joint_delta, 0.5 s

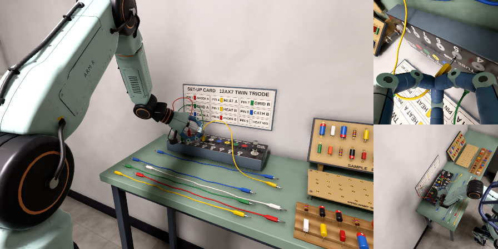R joints -30 37 103 -92 57 34, 570 116 105, 67 -54 -52, 46 84 -28, 0, tips 0 -9 133, 7 3 131, -5 5 134. Torso joints 231. Base. Camera -66 -344 428, 71 61 -34, 64 -76 -3

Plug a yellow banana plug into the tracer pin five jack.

R510519477494493495500t500508494i493498496m512491490
